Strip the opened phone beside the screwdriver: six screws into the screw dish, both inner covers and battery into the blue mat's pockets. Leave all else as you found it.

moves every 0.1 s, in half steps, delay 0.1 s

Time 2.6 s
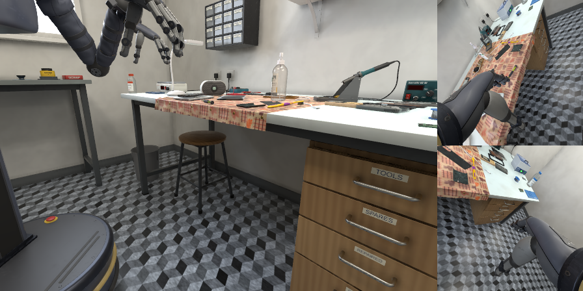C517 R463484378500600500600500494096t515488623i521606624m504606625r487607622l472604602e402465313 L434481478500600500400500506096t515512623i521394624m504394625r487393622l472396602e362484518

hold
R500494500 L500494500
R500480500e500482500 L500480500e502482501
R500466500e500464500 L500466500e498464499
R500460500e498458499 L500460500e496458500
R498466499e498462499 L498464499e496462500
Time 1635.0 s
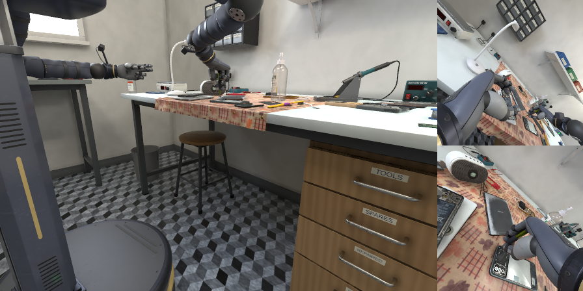C517 R499508500511598514565482574001t518539624i525557626m506554624r490543556l478542551e514453405 L414486527594500467467500406035t515478624i524428625m506428625r490460566l478461559e316483455

R505522496497460501500t499510496i497492497
R505522496497460501500t498509497m500497499
R505522496497460501500t498508497i498493498m500498499e519474479
R505522496499458502500
R506522494496458502500t499509497
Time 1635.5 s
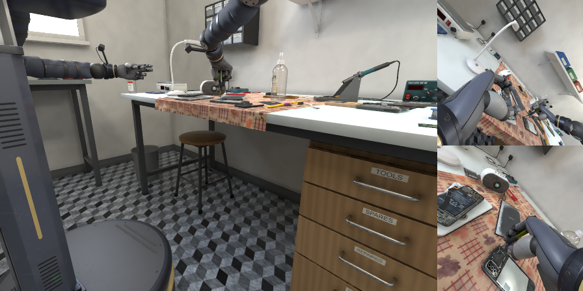C517 R500508500506598517532482593002t518538624i525557626m506554624r490543556l478542551e520446398 L414486527594500467467500406035t515478624i524428625m506428625r490460566l478461559e316483455

R505522496496460502500
R505522496497460501500
R503522495497460501500
R502522497497462501500e510442528
R502522497497470501500e505448537
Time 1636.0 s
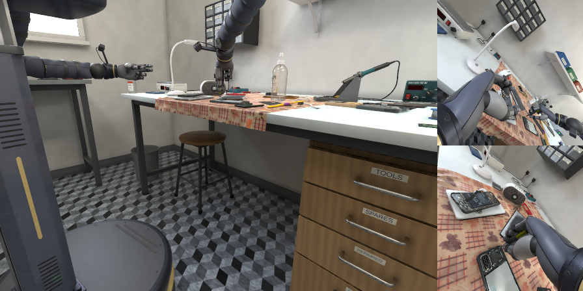C517 R500508500499598518495482598002t517539624i525557626m506554624r490543556l478542551e524435397 L414486527594500467467500406035t515478624i524428625m506428625r490460566l478461559e316483455

R502522497497480501500
R500522496496486502500
R499524497496486502500
R488526500496484502500
R498524496496486500500
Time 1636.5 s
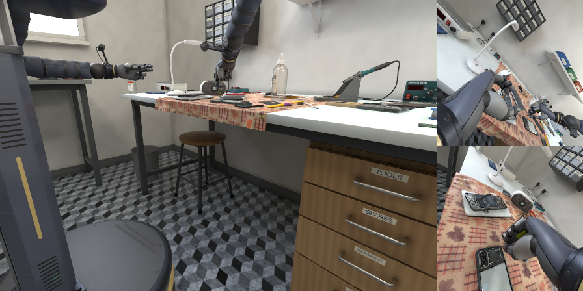C517 R500508500495598517478482596002t517538624i525556626m506554624r490543556l478542551e525421406 L414486527594500467467500406035t515478624i524428625m506428625r490460566l478461559e316483455

R508520495497488498500e470440569
R507520497498484499500e483484534
R505522496497482501500e489502521
R505520496497482501500e493510515
R504520498497478501500e495516511
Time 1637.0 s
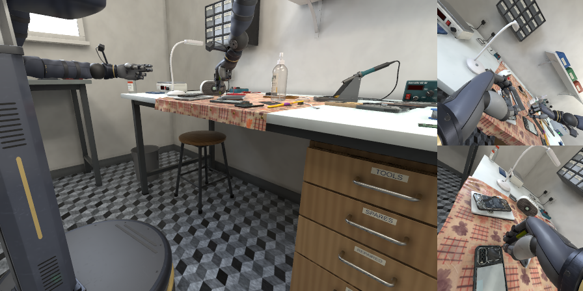C517 R501508500493598517464482592002t517538624i525556626m506554624r490543556l478542551e520407419 L414486527594500467467500406035t515478624i524428625m506428625r490460566l478461559e316483455

R503520499496470500500e492518516
R503522499497466498500e489520521
R504522498498468499500e489522521
R504522498497472501500t499508497e490522515
R504522498497476501500e494524513
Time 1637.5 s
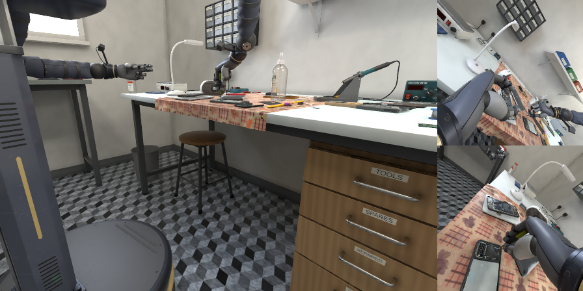C517 R501508500489598514441482579002t517538624i525556626m506554624r490543556l478542551e518408423 L414486527594500467467500406035t515478624i524428625m506428625r490460566l478461559e316483455

R502522497498480499500e495526508 Le500500500
R501522498497484498500t499509497i498493497m500497499e496524502
R502522497497490498500t499511497i498492497m500496499e498522503
Rt499511496m500496498e498514503
R502522497498498499500t500512496i497492497m500495498
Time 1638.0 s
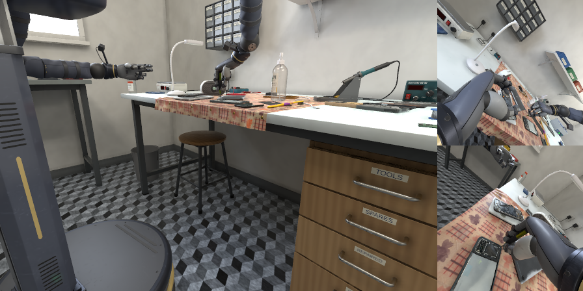C517 R501508501488599512430483570001t517539624i525556626m506555624r490543556l478542551e517412424 L414486527594500467467500406035t515478624i524428625m506428625r490460566l478461559e316483456

Rt499510496m500496498
Rt499509497
Ri498492497
Rt499510497
Rt500505498i499496498m500498499
Rt500501500i499500500m500499500
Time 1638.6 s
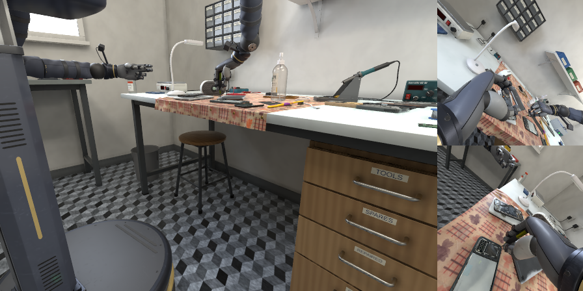C517 R501508501488599512430483569002t517539624i525557626m506554624r490543556l478542551e517412424 L414486527594500467467500406035t515478624i524428625m506428625r490460566l478461559e316483455

Rt500499500i500501500m500501500
Rt500497500i500502500m500503500
Rt500496500i500503500m500504500
Rt499492500i500508500m500509501r500499502l500499501
Ri500508499m501510501l501498503
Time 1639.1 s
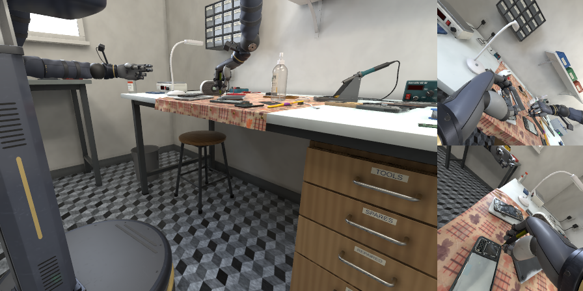C517 R501508501488599512430483569008t517536624i525560626m505557624r490543556l478542551e517412424 L414486527594500467467500406035t515478624i524428625m506428625r490460566l478461559e316483455

Rt498494500i499505499r500498506l501498506
Ri499501499m501503500r500499504l500500504
Ri499499500l500499502
Rm500499500r500500502l500500502
hold
Rr500500502
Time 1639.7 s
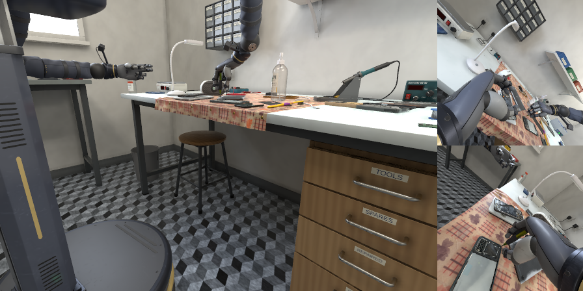C517 R501508501488599512430483569023t515528624i524566625m507566625r490541562l478540557e517412424 L414486527594500467467500406035t515478624i524428625m506428625r490460566l478461559e316483455

Rr500500502l500500502
Rr500500502
Rr500500502
Rl501499501
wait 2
R498520496497518501500
R496520495499540502500
R497522493499560502500
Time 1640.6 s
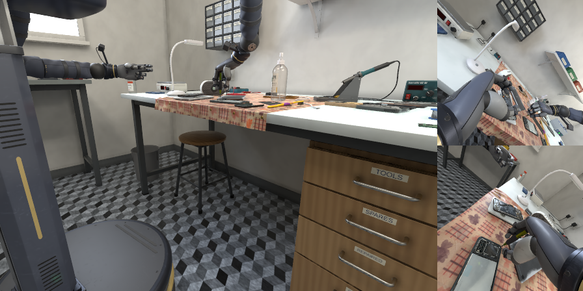C517 R501508501488599512434483573023t515528624i524566625m506566625r490541566l479539560e517411423 L414486528594500467467500406035t515478624i524428625m506428625r490460566l478461559e316483455

R497522493498574499500
R495522492498582499500
R495522492497582501500e521574438
R500522493497582501500e506580461
R499522497497584501500e492578490
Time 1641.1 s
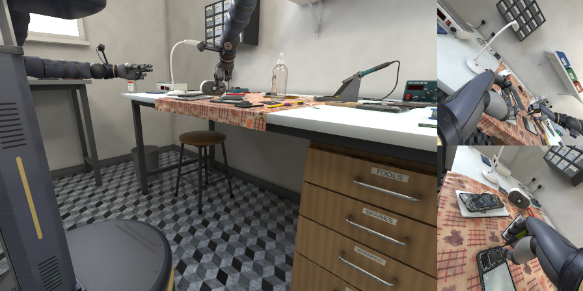C517 R500508500498598518495482598023t515528624i524566625m506566625r490541566l479539560e525418408 L414486527594500467467500406035t515478624i524428625m506428625r490460566l478461559e316483455

R498522499497584501500e481566519
R497522498497584501500e470558543
R497522498497584501500e462548559
R496520500497584501500
R497520501496584500500
